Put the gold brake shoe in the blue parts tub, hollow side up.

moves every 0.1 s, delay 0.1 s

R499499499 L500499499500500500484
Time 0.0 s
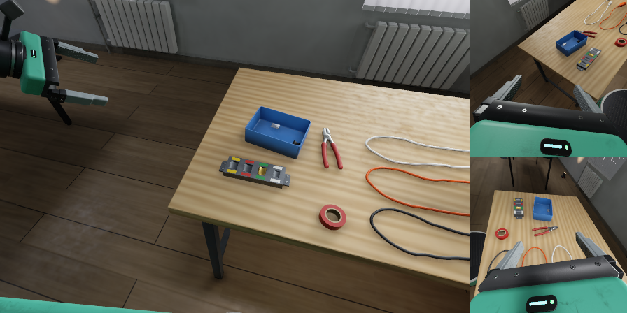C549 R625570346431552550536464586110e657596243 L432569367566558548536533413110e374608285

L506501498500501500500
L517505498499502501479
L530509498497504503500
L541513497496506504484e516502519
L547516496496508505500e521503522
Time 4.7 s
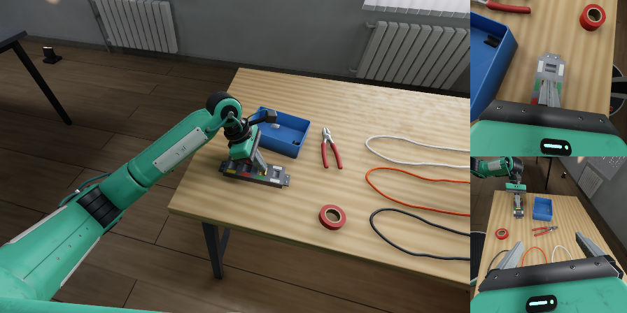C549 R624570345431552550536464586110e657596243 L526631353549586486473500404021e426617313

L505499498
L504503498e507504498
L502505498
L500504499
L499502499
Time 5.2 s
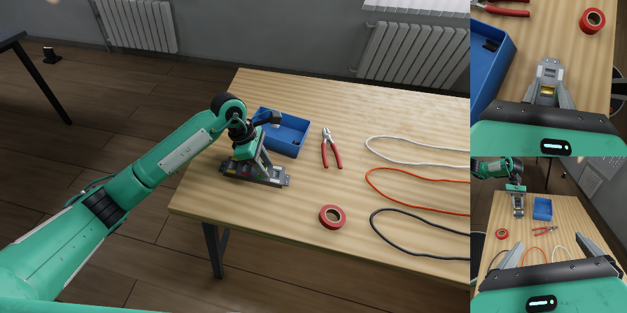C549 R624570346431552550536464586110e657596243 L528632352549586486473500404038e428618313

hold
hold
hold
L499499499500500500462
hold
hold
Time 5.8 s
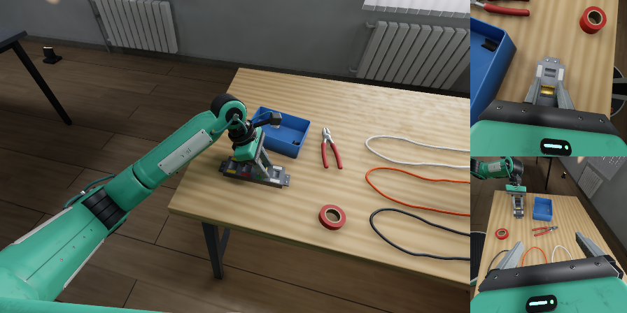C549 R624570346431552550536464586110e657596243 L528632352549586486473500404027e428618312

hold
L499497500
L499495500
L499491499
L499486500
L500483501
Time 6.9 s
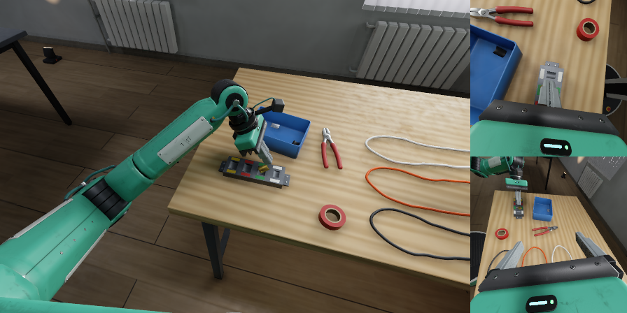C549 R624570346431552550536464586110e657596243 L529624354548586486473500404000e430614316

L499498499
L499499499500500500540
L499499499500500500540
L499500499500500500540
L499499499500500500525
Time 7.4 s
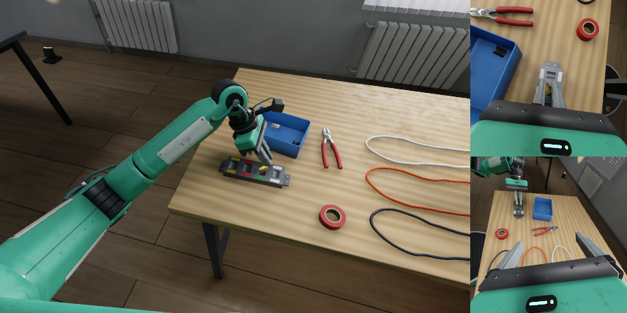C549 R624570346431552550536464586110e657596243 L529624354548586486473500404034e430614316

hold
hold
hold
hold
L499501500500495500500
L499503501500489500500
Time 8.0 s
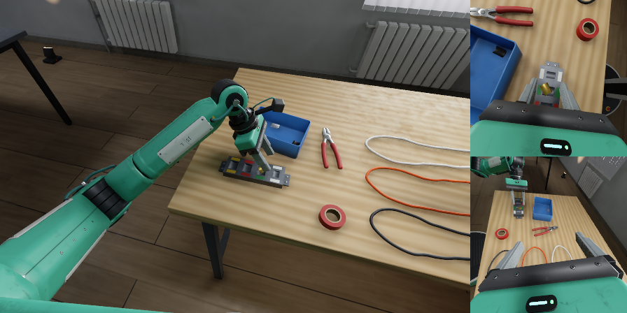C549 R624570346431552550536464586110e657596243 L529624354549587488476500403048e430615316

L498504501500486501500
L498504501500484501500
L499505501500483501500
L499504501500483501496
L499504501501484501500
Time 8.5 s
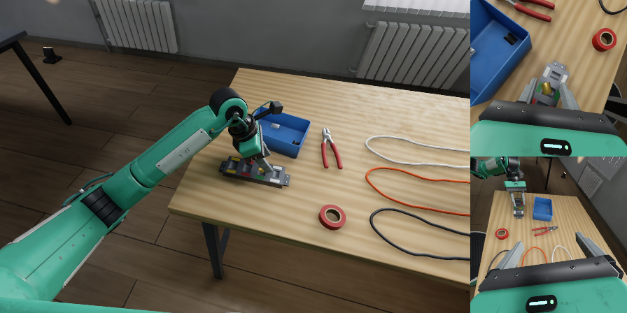C549 R624570346431552550536464586110e657596243 L529627355549587502506499400044e428618313

L498504500501485501494e503509493
L498503500500486501500
L499502500500487500500
L499503500500489500500
L499503500500491500500
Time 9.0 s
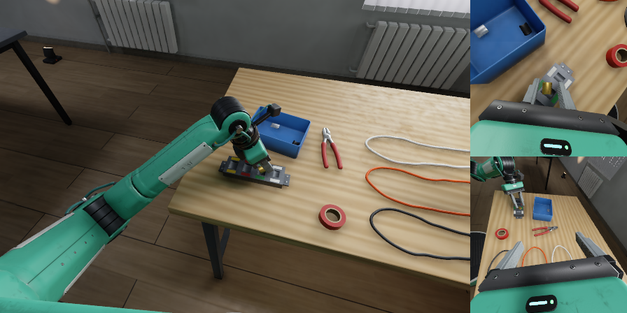C549 R624570346431552550536464586110e657596243 L529629356545588514531500405038e429622309

L499503500500493501500
L500504500500496501500
L500506500500498500500
L499506499
L499503499
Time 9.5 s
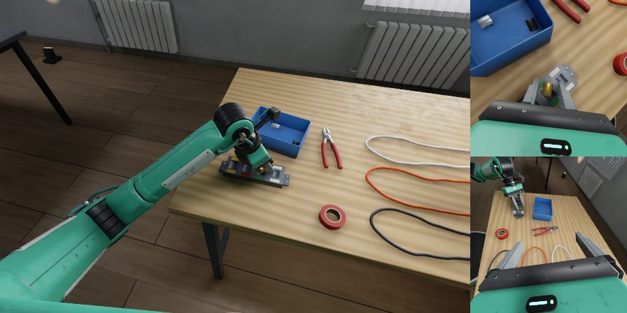C549 R624570346431552550536464586110e657596243 L529632356544588517538500407038e429623308

hold
hold
hold
L499499500500500500496
hold
L499499499500500500496
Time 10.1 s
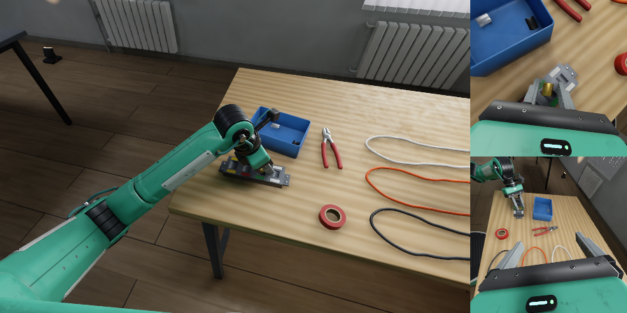C549 R624570346431552550536464586110e657596243 L529632356543588517538500407034e429623308

hold
L499499499501500500496
hold
L499499499500500500496
hold
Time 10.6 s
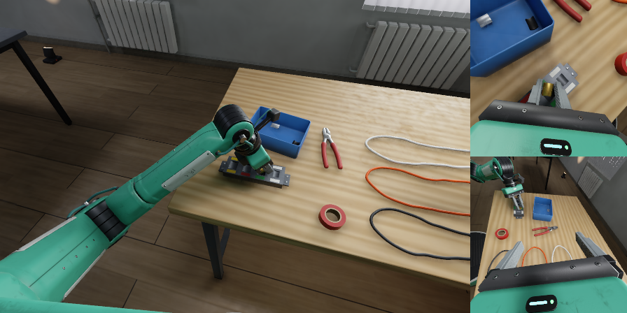C549 R624570346431552550536464586110e657596243 L529632356543588518538500407022e429623308

L499499499500500500496
hold
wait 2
L499498499500500499496
L499496499
L499492500500500500500
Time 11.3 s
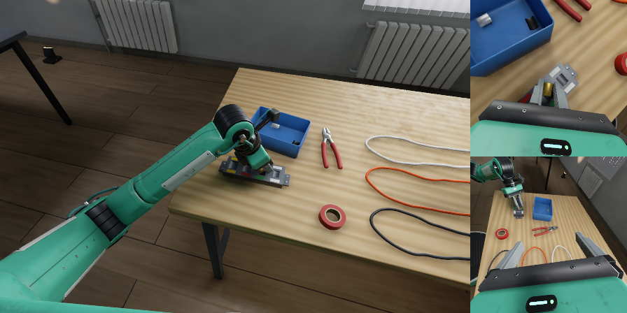C549 R624570346431552550536464586110e657596243 L529632356544588518538500407021e429623308

L500487501
L500483501
L501481502
L501485502
L500493501
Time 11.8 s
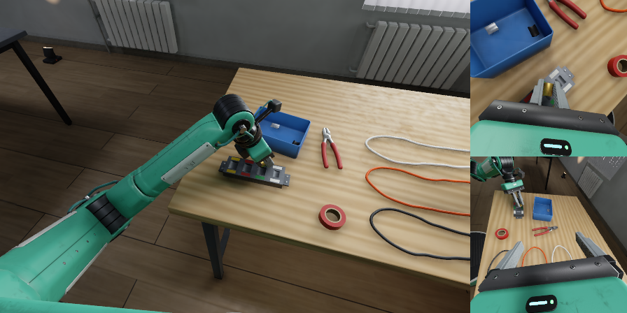C549 R624570346431552550536464586110e657596243 L529625357544588518538500407021e431620312

hold
hold
L501490507500501500500
L505481517500502500500e514486513
L509478527500504501500e520479518
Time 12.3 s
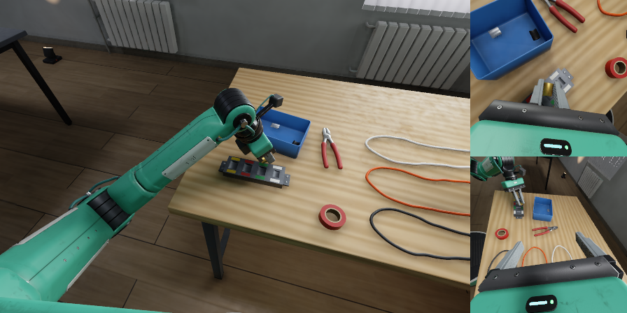C549 R624570345431552550536464586110e657596243 L530621360544588517537500407021e434616315

L512481535500506501500e523474521
L514486540500506501500e524472521
L514493541500506501500e525473518
L512498537500505501500e524476514
L510502532500504501500e521480510
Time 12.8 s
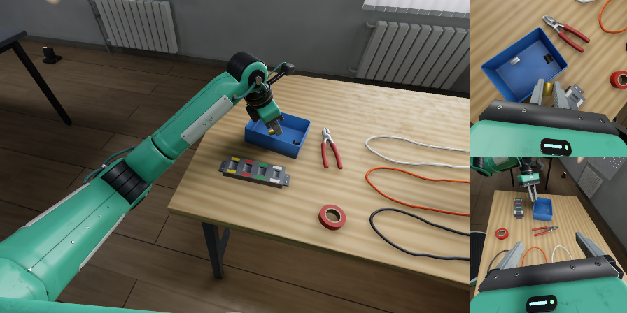C549 R624570346431552550536464586110e657596243 L537615380542590511526499404021e446603325

L508504525501503501500
L506504518501502500500
L502502509
L499501502
hold
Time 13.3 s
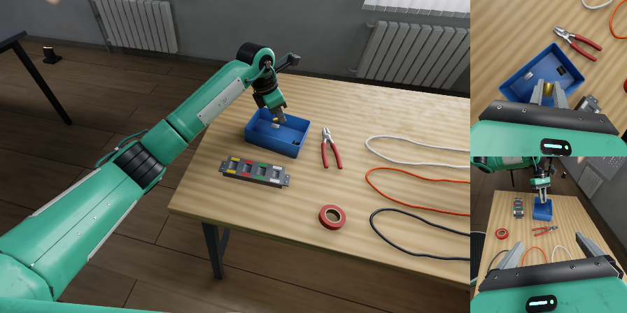C549 R624570345431552550536464586110e656596243 L541616391542590510522500403021e451598327

L499499499
L500501499
L501512500
L501524500
L503529500
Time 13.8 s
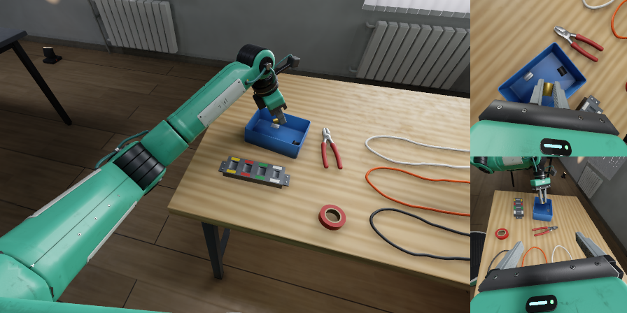C549 R624570345431552550536464586110e657596243 L541620391542590510523500403021e451600326

L504528501
L504525501
L504520500
L503513500
L502507500
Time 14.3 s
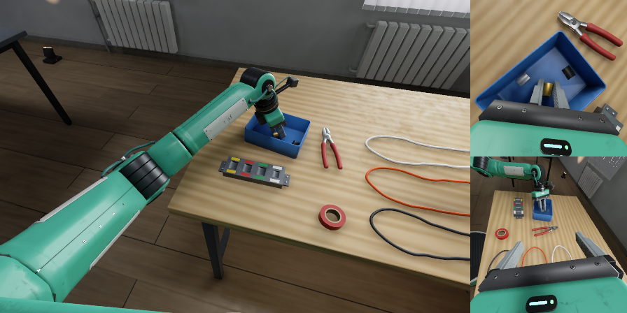C549 R624570345431552550536464586110e657596243 L544634392542590510523500403021e453603324

L500503499
Le505502498
hold
hold
L499499499500500500517
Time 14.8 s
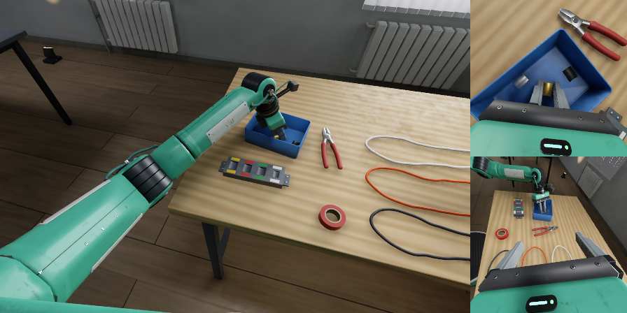C549 R624570345431552550536464586110e657596243 L544636392542590510523500403021e454604323

hold
hold
hold
L498497499
L496489499
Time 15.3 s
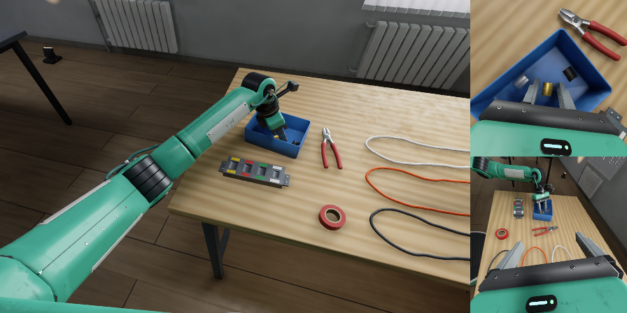C549 R624570345431552550536464586110e657596243 L544636392542590510523500403038e454604323

L494479498
L490467497
L486458496
L482454495
L480455495e490487507
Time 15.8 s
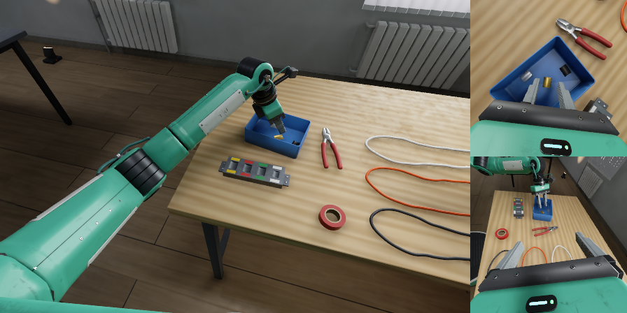C549 R624570345431552550536464586110e656596243 L539621391542590510523500403038e448599326

L481459495
L482467495
L485475496
L488482497
L494490498
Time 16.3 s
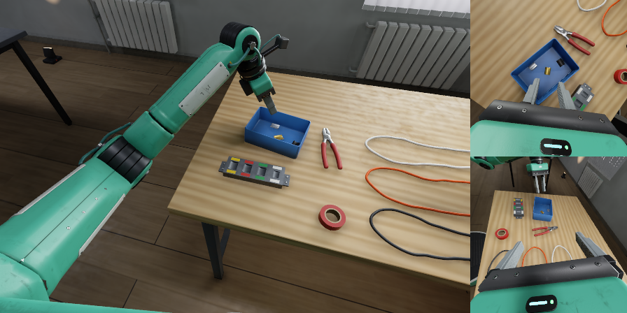C549 R624570345431552550536464586110e657597243 L530603389542590510523500403038e443594329

L498496498
hold
hold
hold
hold
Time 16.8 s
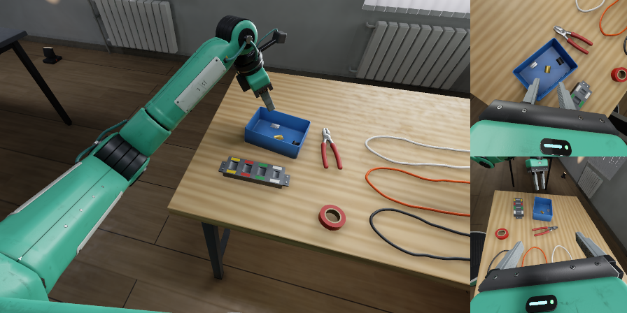C549 R624570345431552550536464586110e657597243 L530601388542590510523500403038e443594329

hold
hold
hold
hold
hold
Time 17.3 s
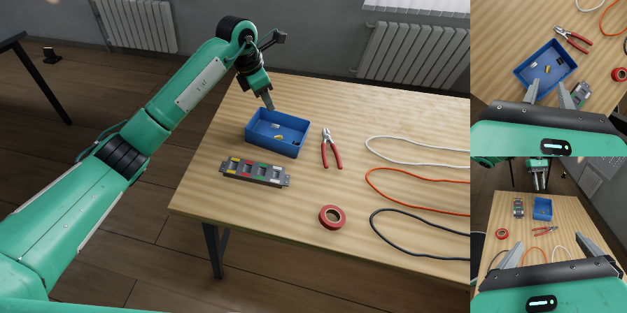C549 R624570345431552550536464586110e657597243 L530601388542590510523500403038e443594329

done
